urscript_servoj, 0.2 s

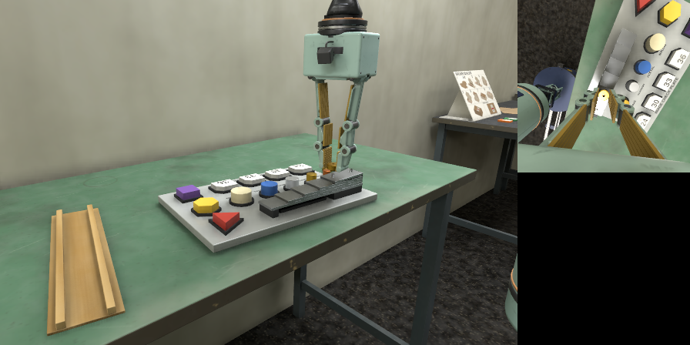R joints 54 23 136 0 21 -66, 330 -412 952, 0 0 -100, 21 -98 0, 26. Torso joints 107. Base. Camera 891 67 1153, -58 -76 -31, -79 61 0
servoj([0.9417, 0.4087, 2.3670, -0.0004, 0.3671, -1.1501])
rq_move(217)
set_torso([0.107])
set_base([0.000, 0.000, 0.0000])

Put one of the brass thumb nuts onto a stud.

servoj([0.9417, 0.4164, 2.3701, -0.0005, 0.3560, -1.1500])
rq_move(234)
set_base([0.000, 0.000, 0.0002])
